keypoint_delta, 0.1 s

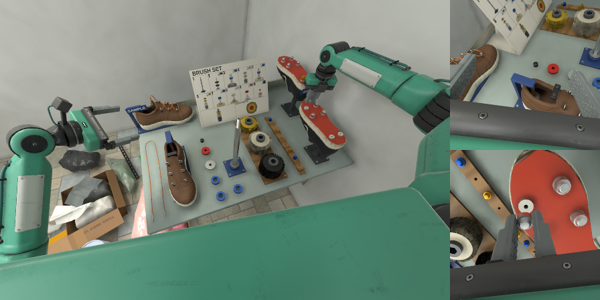R 390 538 631, 0 100 1, 100 0 -7, 17. L -316 411 375, 60 44 67, 61 29 -74, 110. Base. Camera 764, 0 83 55, 100 0 0

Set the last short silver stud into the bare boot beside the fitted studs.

R501501501517500494482500505 L500500500 B500500500
